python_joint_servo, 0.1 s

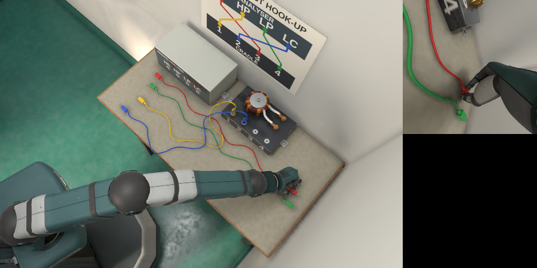R joints 23 61 64 5 -46, 776 -313 14, 14 -52 -84, 98 21 3, 1, tips 14 35 124, 16 57 125, 6 44 71. Torso joints 555. Camera 427 -319 1087, 18 30 -94, 84 -54 -2
arm.servo_j([0.395, 1.067, 1.120, 0.091, -0.795])
arm.gripper.move(0.001)
arm.move_thumb(0.014, 0.035, 0.124)
arm.move_index(0.016, 0.057, 0.125)
arm.move_middle(0.006, 0.044, 0.071)
torso.move(0.555)

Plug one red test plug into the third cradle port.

arm.servo_j([0.394, 1.048, 1.128, 0.099, -0.755])
arm.gripper.move(0.000)
arm.move_thumb(0.016, 0.041, 0.122)
arm.move_index(0.017, 0.051, 0.123)
arm.move_middle(0.006, 0.044, 0.069)
